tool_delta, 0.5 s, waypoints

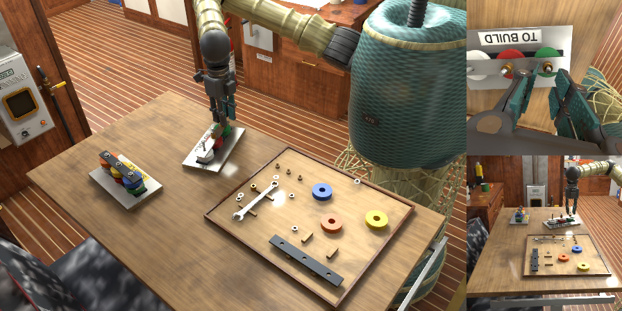R -92 708 1032, 0 100 0, 67 0 74, 27. Camera 1653, -6 64 76, 100 9 0

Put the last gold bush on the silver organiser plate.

R431460468500500548500
